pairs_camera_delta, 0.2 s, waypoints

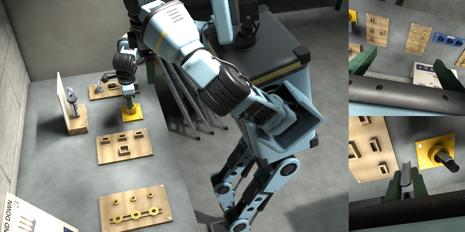R -188 -49 1538, 1 74 67, -23 -65 72, 20. L -77 -138 1055, 3 74 67, 22 65 -73, 110. Base. Camera 1109, -3 -75 -66

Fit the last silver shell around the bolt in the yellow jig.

R: position x=+16 y=-27 z=+29 rotation rx=+0.6 ry=+32.6 rz=+29.0 grip=-5 | L: position x=+1 y=+0 z=+0 rotation rx=-0.1 ry=+0.0 rz=-0.1 | base forward=+0 left=+0 turn_left=+0.0
